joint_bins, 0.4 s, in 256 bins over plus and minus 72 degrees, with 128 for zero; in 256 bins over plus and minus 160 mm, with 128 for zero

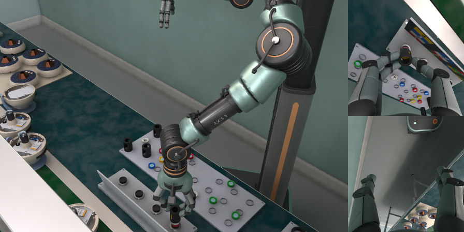R joints 6 0 109 0 -115 -90, 433 -236 266, 0 0 -100, 0 100 0, 126, tips 0 -75 146, 12 74 147, -12 74 147. L joints -31 53 72 65 -49 165, 205 596 82, 0 0 -100, 100 8 0, 22, tips 0 20 145, 12 -21 146, -12 -17 146. Torso joints 931. Base. Camera 61 1229 893, 18 -77 -61, -97 -23 1

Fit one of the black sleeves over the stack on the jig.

128 128 128 128 128 128 255 128 128 128 128 128 128 128 128 128 132 124 124 126 127 125 13 128 128 128 128 128 128 128 128 128 128 128 128 128
